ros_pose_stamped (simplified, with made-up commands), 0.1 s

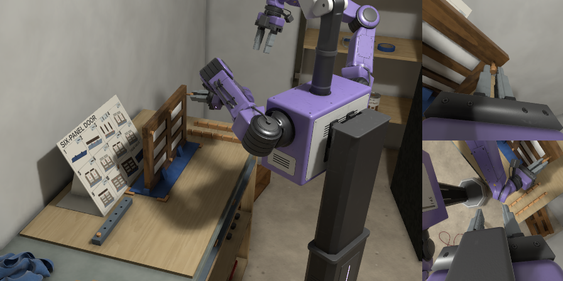R 401 -122 1345, 0 34 -94, 100 0 0, 40. L 627 8 1111, 90 42 -13, 42 -76 50, 13. Base. Camera -711 1219 1924, 62 -61 -49, -69 -72 3
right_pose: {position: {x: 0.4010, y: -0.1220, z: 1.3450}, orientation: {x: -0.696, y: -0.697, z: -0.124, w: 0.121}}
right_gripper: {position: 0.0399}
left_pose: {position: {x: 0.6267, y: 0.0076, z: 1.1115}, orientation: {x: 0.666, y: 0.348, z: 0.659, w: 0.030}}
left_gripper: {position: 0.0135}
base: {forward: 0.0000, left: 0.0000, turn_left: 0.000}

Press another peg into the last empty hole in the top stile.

right_pose: {position: {x: 0.4010, y: -0.1221, z: 1.3450}, orientation: {x: -0.696, y: -0.697, z: -0.124, w: 0.121}}
left_pose: {position: {x: 0.6341, y: 0.0120, z: 1.1113}, orientation: {x: 0.666, y: 0.348, z: 0.659, w: 0.030}}
left_gripper: {position: 0.0000}
